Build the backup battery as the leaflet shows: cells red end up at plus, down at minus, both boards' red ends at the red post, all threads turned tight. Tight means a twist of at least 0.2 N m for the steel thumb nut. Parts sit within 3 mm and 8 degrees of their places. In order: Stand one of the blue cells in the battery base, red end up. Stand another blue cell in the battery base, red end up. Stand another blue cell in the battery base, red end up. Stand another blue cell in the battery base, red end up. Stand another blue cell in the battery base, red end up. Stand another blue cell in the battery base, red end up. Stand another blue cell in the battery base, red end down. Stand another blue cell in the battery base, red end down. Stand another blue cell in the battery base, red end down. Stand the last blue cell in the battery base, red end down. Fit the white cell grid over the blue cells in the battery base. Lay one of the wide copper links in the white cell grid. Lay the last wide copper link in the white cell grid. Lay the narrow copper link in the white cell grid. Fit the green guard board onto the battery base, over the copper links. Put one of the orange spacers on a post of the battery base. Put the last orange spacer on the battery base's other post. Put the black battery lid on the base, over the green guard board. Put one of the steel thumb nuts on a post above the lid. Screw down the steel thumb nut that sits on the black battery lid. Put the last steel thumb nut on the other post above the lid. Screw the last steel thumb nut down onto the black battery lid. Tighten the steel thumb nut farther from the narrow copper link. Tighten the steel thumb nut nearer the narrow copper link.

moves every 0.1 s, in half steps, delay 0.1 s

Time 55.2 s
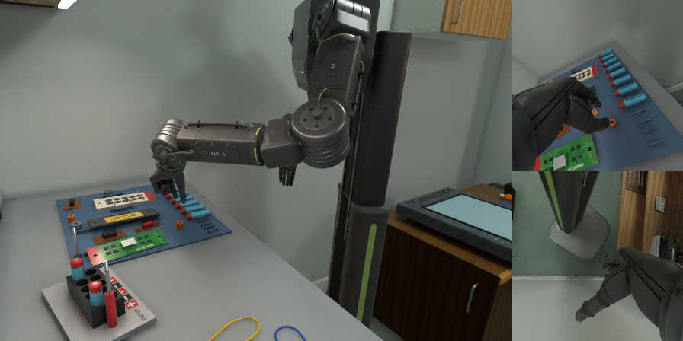C518 R536611567501580560495560420081t513490603i518589604m503590605r489590602l476588586e600533574 L456589445523595519566499425012t513478605i513443605m505463562r492467556l482467550e529537396

L509548563518518476500
L506550545513514482500
L503536527
hold
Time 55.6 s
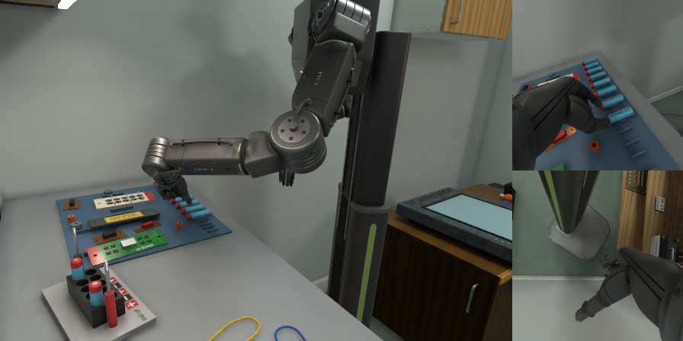C518 R535611567501580560495560420081t513490603i518589604m503590605r489590602l476588586e600533574 L458596456539588527557500418012t513478605i513443605m505463562r492467556l482467550e521543406

L503506505
hold
hold
hold
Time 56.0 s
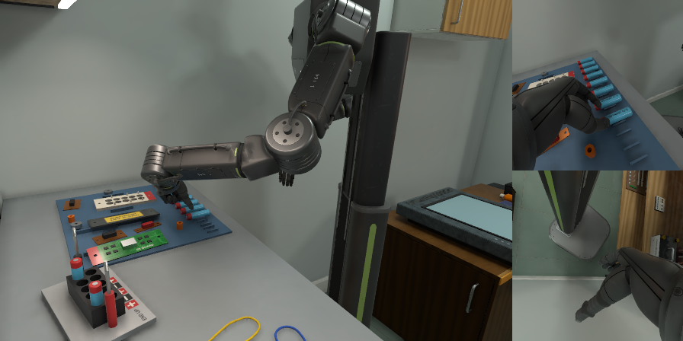C518 R535611567501580560495560420081t513490603i518589604m503590605r489590602l476588586e600533574 L458599458542587527555500416012t513478605i513443605m505463562r492467556l482467550e520544408

L500500500
L500502500t500503500i500498500
L500518500
L503534500
L503544500i499499500
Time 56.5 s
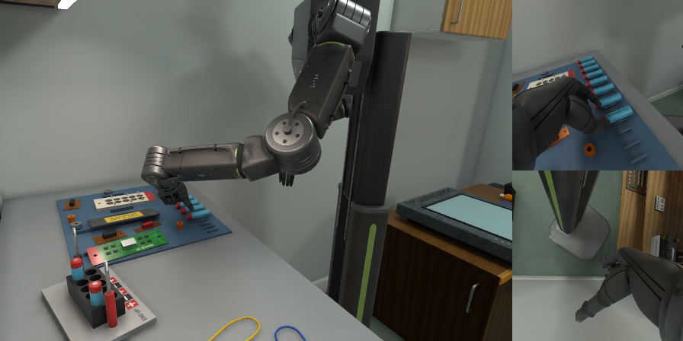C518 R535611567501580560495560420081t513490603i518589604m503590605r489590602l476588586e600533574 L458600458541587527555500417016t513481605i513441605m505463562r492467556l482467550e520544408

L503544500
L502532501500500500500
hold
hold
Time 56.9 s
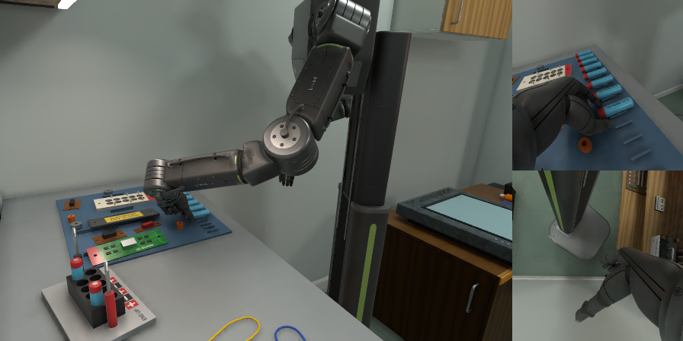C518 R535611567501580560495560420081t513490603i518589604m503590605r489590602l476588586e600533574 L458607457542587527555500417016t513481605i513441605m505463562r492467556l482467550e519546411

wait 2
L502500501t500497500i500502500
L502502501t500495500i500504500
Lt500495500i500504500
Lt500495500i500504500
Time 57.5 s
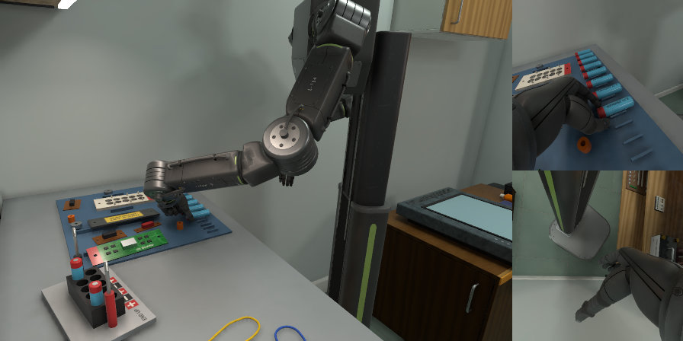C518 R535611567501580560495560420081t513490603i518589604m503590605r489590602l476588586e600533574 L458607458542587527555500417012t513478605i513443605m505463562r492467556l482467550e519546411

Lt500496500i500505500
Lt500496500
Lt500501500i501505500
Lt500497499i501503499
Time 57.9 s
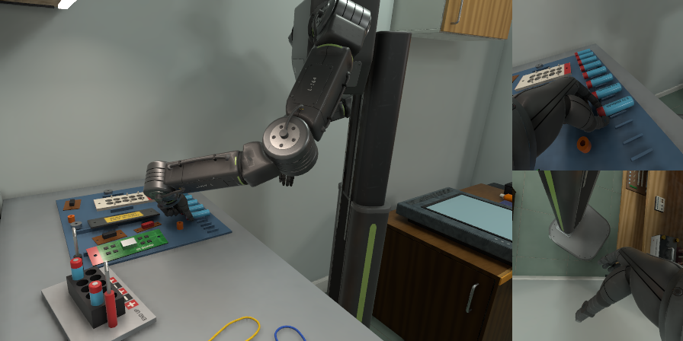C518 R535611567501580560495560420081t513490603i518589604m503590605r489590602l476588586e600533574 L458607458542587527555500417007t513475605i513446606m505463562r492467556l482467550e519546411

Lt500491497i501507497m500500499r499499498l500500498
L500496500t501485495i501510496m500500497r500500497
L500474497t501486496i501511497
L498448490497500503500i502511497m500500497r500500498l501500498
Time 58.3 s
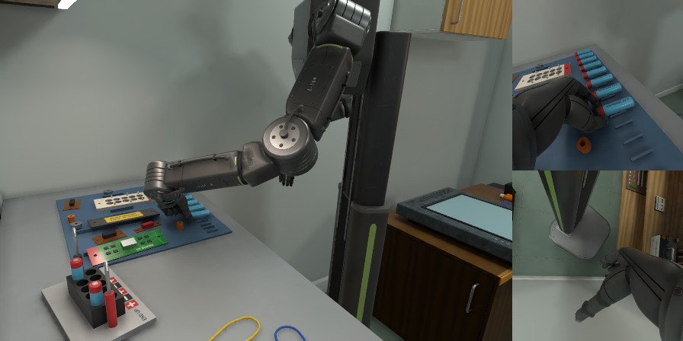C518 R535611567501580560495560420081t513490603i518589604m503590605r489590602l476588586e600533574 L458607458542587527555500417006t512474604i513448605m505463561r492466554l482467549e519546411

L495422472492500512500t502489497m500500497r500500498
L491410452486500522500t502490497r500500498l501500498
L485412434480500530500t502489497i502512496m500500497r500500498l500500498
L483422422477500536500r500500498l500500498
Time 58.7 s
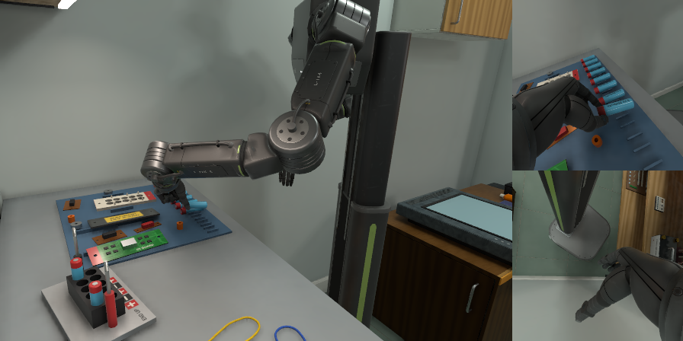C518 R535611567501580560495560420081t513490603i518589604m503590605r489590602l476588586e599533574 L457596453535591523555500417005t513473604i513447605m505463557r492467551l483467547e522543405

L479430414475500539500m500500498r500500498l500500498
L480434412475500539500m500500498r500500498
L479434411473500540500
L479434411473500540500
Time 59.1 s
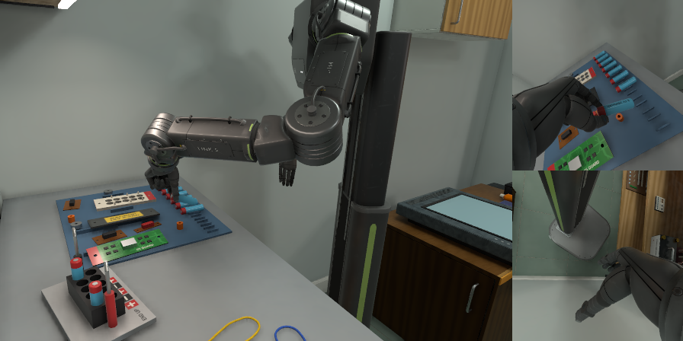C518 R535611567501580560495560420081t513490603i518589604m503590605r489590602l476588586e599533574 L453585438515598509556500417005t513473604i514448605m505463554r492467549l482467545e527535395

L479436411473500540500m500499498r499499499l500499499
L479436411473500540500t501492498i501508498
L479440411472500539500t501496499i500505499m500499500
L479442411472500539500m500500502r500498500l500499500
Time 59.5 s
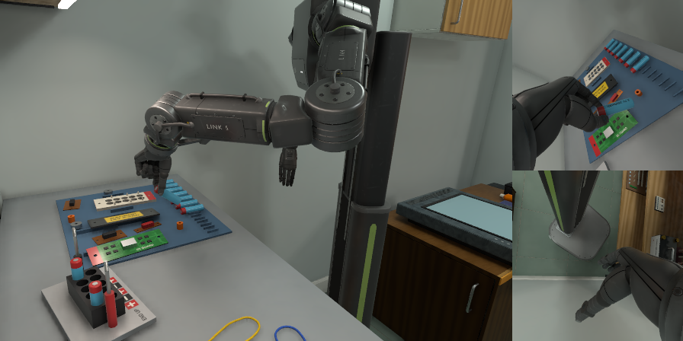C518 R536611567501580560495560420081t513490603i518589604m503590605r489590602l476588586e599533574 L449576425495600496556500417006t513474604i514448605m506462553r492466548l482466544e533526387

L479448411472500539500r500499501
L479454411473500540500m500501502l500500501e534440469
L479462411473500540500
L479468411473498540500
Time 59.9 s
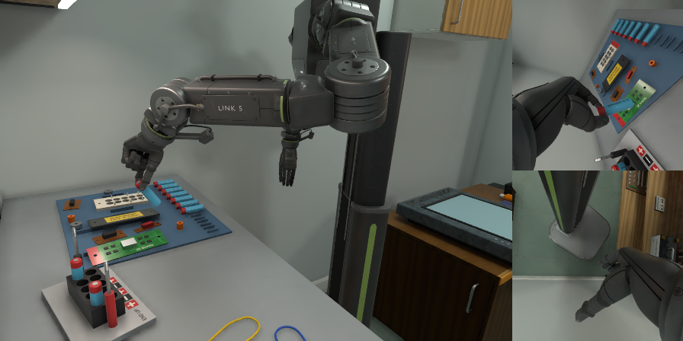C518 R536611567501580560495560420081t513490603i518589604m503590605r489590602l476588586e599533574 L444566408471593480556500417006t514474604i513447606m506463555r492465549l482466544e539517382

L478476412472498542500t500494499i501506498
L478484412471500541500t500494498i501507497
L478492412471500541500t500493498i501508498
L477498410471500541500t500492498i501508498m500499499r500499499l500499499
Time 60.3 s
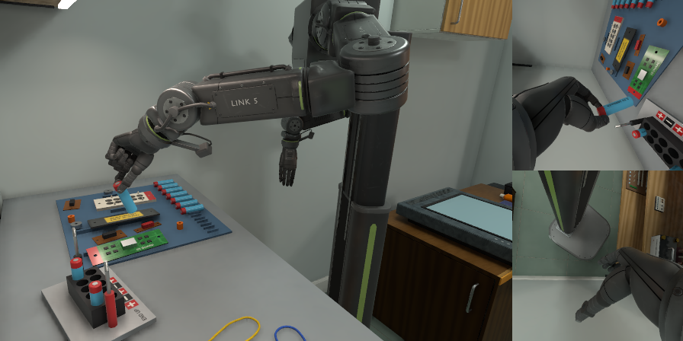C518 R536611567501580560495560420081t513490603i518589604m503590605r489590602l476588586e599533574 L441563395453582468556500417006t514474605i513447605m506463555r492465549l482466545e544510379

L477502410472498542500t500490497i501509497m500499498
L478512412473498540500t500489497i502510497r500499498
L480538419476498535500t500488496i502512496l500500499
L483566433478498529500
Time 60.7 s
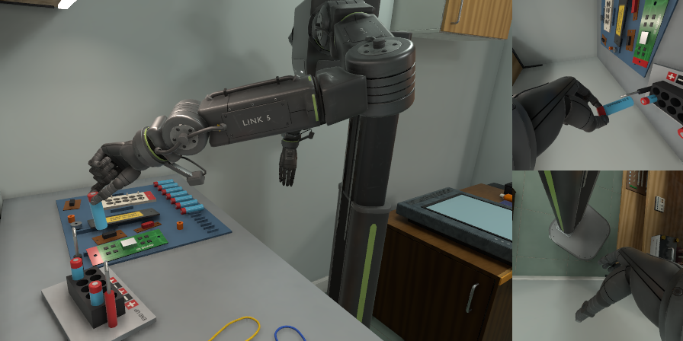C518 R536611567501580560495560420081t513490603i518589604m503590605r489590602l476588586e599533574 L436563378435562456556500417006t513474604i513448605m506462553r492464548l482465544e546511379

L491590455486498520500
L497598479
L500594497496500505500
L500578506
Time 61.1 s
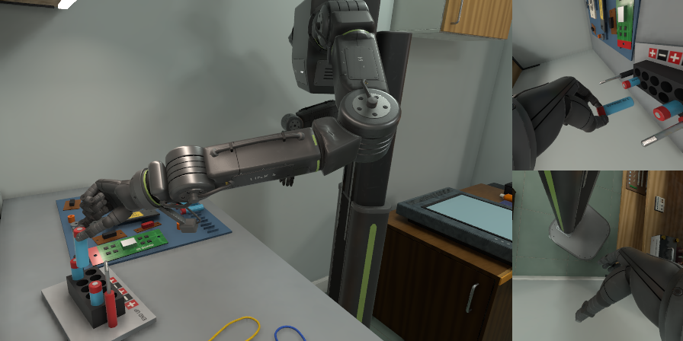C518 R536611567501580560495560420081t513490603i518589604m503590605r489590602l476588586e599533574 L434575370429551451557500418006t513473604i513448605m506462553r492464547l481465543e546530389

L500552506
L500526506
Lt501491497i502510497
Lt501495499i501506499
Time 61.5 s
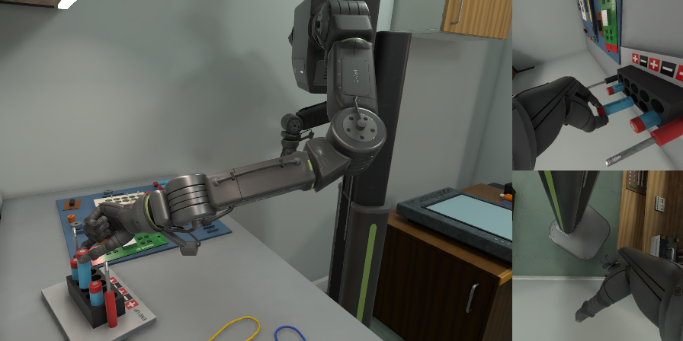C518 R536611567501580560495560420081t513490603i518589604m503590605r489590602l476588586e599533574 L434584370429550451557499418006t513473604i513448605m506462553r492464547l481465543e544539396

Lt500496499i500505499m500500501r500500501l501500501
hold
Lt500495499m500501502r500501502
Ll500501501
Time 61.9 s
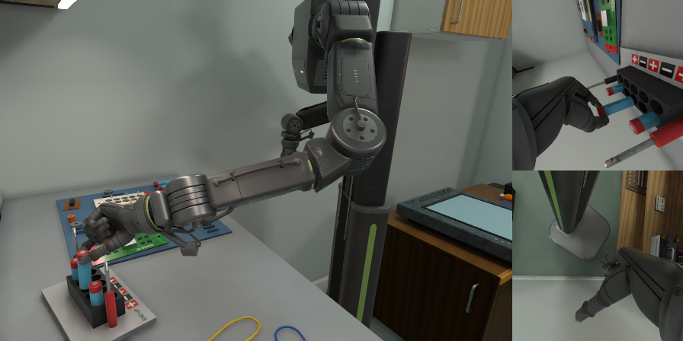C518 R536611567501580560495560420081t513490603i518589604m503590605r489590602l476588586e600533574 L434584370429550451557499418007t513474604i513447605m506462554r492464548l482465544e544539396

L499498502503500497500
L499500502505500494500
L499504502
L499510502
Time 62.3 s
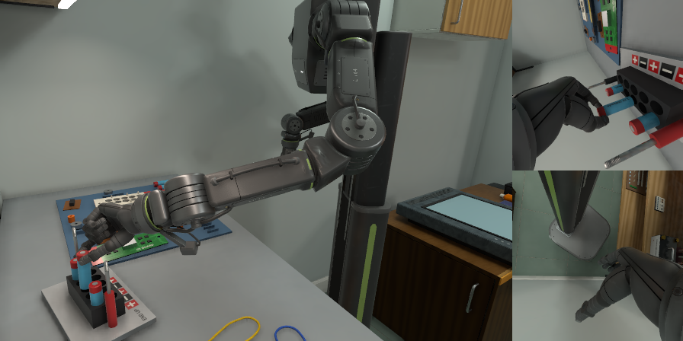C518 R536611567501580560495560420081t513490603i518589604m503590605r489590602l476588586e600533574 L434584370430552451557500418006t513474604i513447605m506463555r492465549l482466544e543539395

L502512501
L502512501
hold
hold
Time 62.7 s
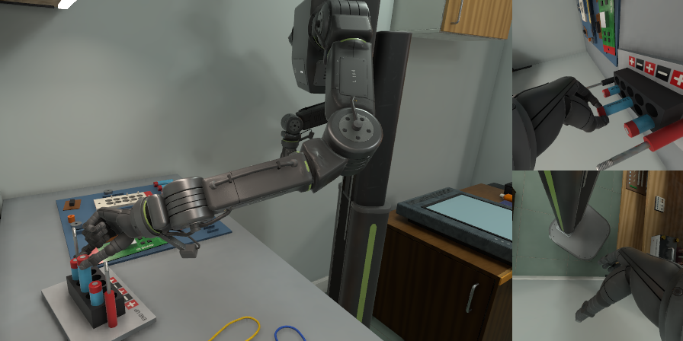C518 R536611567501580560495560420081t513490603i518589604m503590605r489590602l476588586e600533574 L434586370430553452557500418006t513474604i513447605m506463555r492465549l482466544e542539396

L500500503
hold
hold
L500514503t500497499i500503499
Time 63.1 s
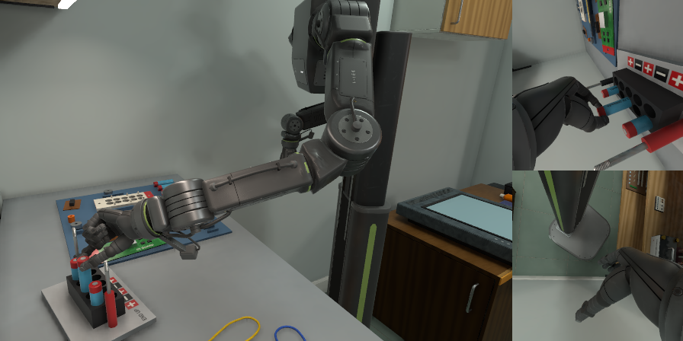C518 R536611567501580560495560420081t513490603i518589604m503590605r489590602l476588586e600533574 L434587370431553452557500418006t513474604i513447605m506463555r492465549l482466544e542540396

L500526503t501500500i500501500
L500534503t500501500i500499500
L500530503t500502500i500498500
L502520501t500502500i500498500
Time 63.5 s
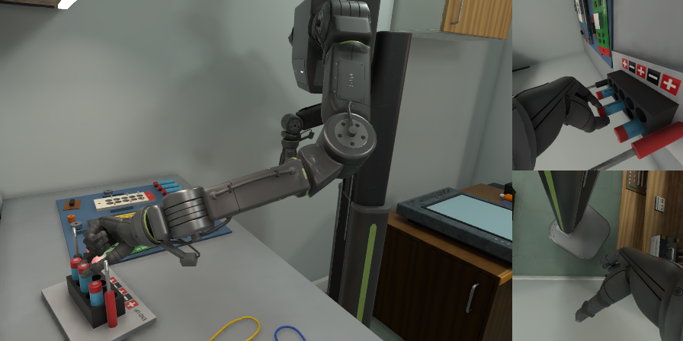C518 R536611567501580560495560420081t513490603i518589604m503590605r489590602l476588586e600533574 L434590370430553452557500418008t514475605i513447606m506463555r492465549l482466544e541542399

L502506501t500503500i500497500
L502478501500500500500m500500502r500500502l500500501
L500450503t499501500r500501504l500501503e520468464
L500422506501500498500
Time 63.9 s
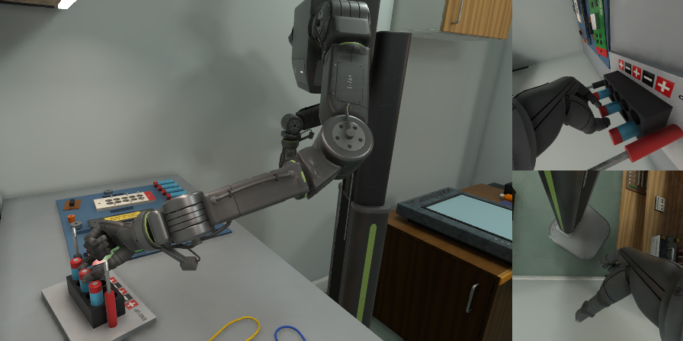C518 R536611567501580560495560420081t513490603i518589604m503590605r489590602l476588586e600533574 L434592370430553452557500418012t514478605i513444606m506463555r492465549l482466545e540543400

L504410514504500495500m500500502r500501504l500500503
L506412539512500486500r500500502
L511430567518502476500r500500502
L515454590523502467500m500500502l501500501
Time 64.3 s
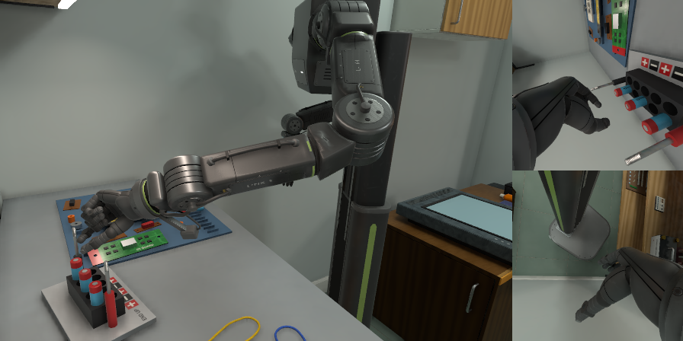C518 R536611567501580560495560420081t513490603i518589604m503590605r489590602l476588586e600533574 L434578373433557453557500418012t513478605i513443606m506463558r492466554l481467548e545532390

L519476601527502462500l501501502
L521490605527500460500l500500501
L521496605528500458500m500500502l500500501
L519500603528500458500
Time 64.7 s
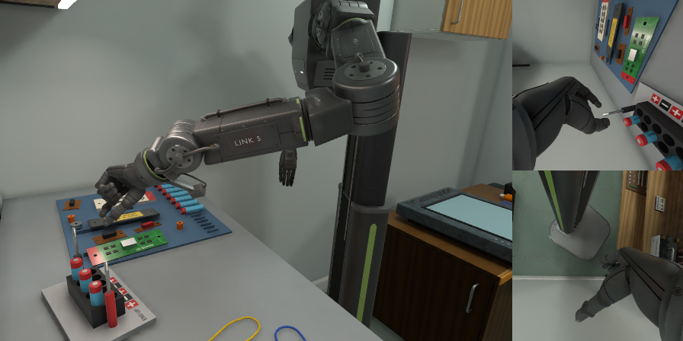C518 R536611567501580560495560420081t513490603i518589604m503590605r489590602l476588586e600533574 L437574389446576463557500418012t513478605i513443606m506463560r492466555l482467550e543518382

L518504605528502458500
L518510605528502458500m499500502
L518514605527502460500
L518518605527500460500
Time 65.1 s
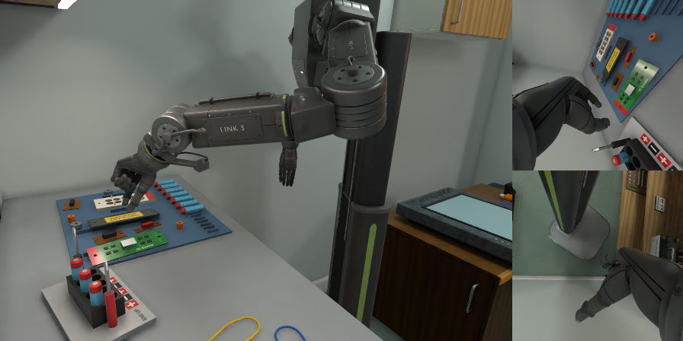C518 R536611567501580560495560420081t513490603i518589604m503590605r489590602l476588586e600533574 L441576406465591476556500417012t513478605i513443606m505464562r492466555l482467550e539520383

L518522605527500460500
L515524605528500461500
L515528605528502461500
L517530604527502460500
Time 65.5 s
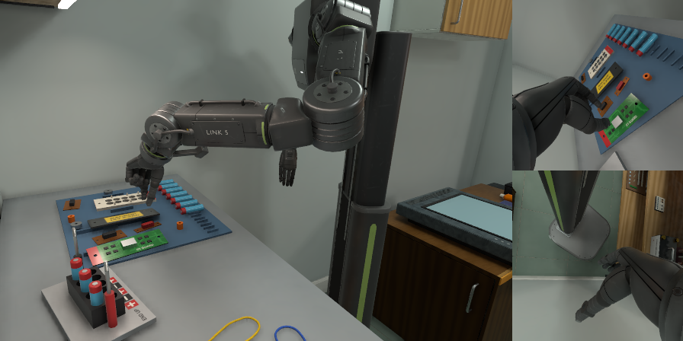C518 R536611567501580560495560420081t513490603i518589604m503590605r489590602l476588586e600533574 L444580421483598488557500418012t513478605i513443606m505464563r492466555l482467550e533526387

L518530605528502458500
L519530603528500458500
L518532605527500460500
L517532604527500460500
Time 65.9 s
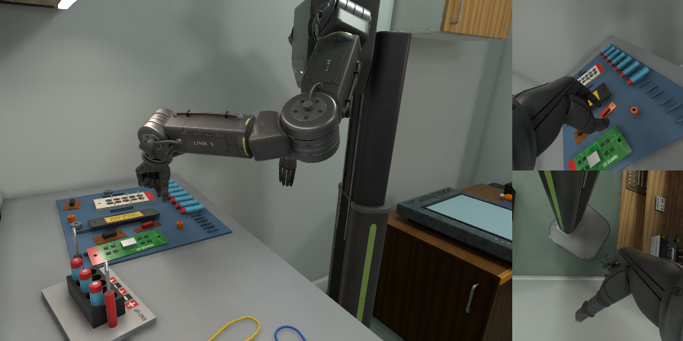C518 R535611567501580560495560420081t513490603i518589604m503590605r489590602l476588586e600533574 L447585438506600504556500417012t513478605i513443606m505464563r492466555l482467550e525533394

L518534605527502460500
L518538602527502460500
L517542597524502463500
L515548578520500470500
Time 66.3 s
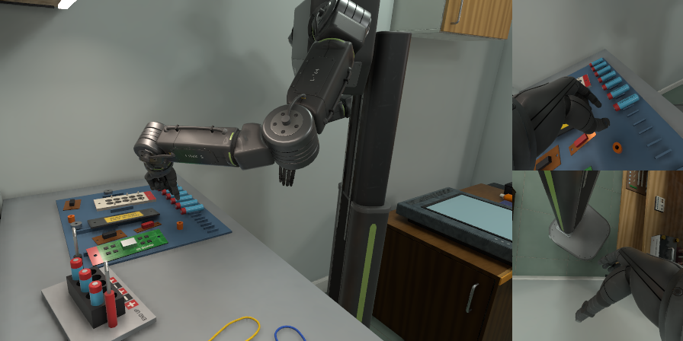C518 R535611567501580560495560420081t513490603i518589604m503590605r489590602l476588586e600533574 L451591457531593520555500417012t513478605i513443606m505464563r492466555l482467550e518540404

L511548554513500479500
L508536531
hold
hold
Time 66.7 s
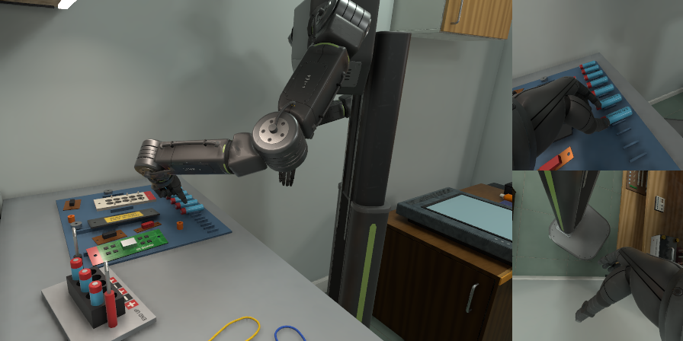C518 R535611567501580560495560420081t513490603i518589604m503590605r489590602l476588586e600533574 L452598466542587527555499416012t513478605i513443606m505464563r492466555l482467550e514544412

hold
hold
L502518501t500502500i500498500
L502534501t500503500
L502546501
